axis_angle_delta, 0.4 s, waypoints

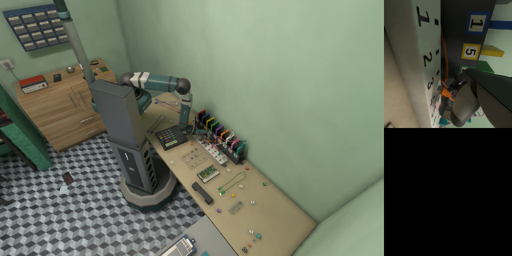R 168 -525 50, -36 -71 -60, 85 -52 11, 4, tips 17 34 106, 18 60 108, 6 45 63. Base. Camera -797 -754 1249, 64 24 -73, 37 -93 1

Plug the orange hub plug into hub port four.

position: -0.1 0.5 -0.2; gripper: 0.0; thumb: 0.1 0.5 -0.1; index: 0.1 -0.4 -0.2; middle: 0.0 -0.1 0.1
base: 0.0 0.0 0.0
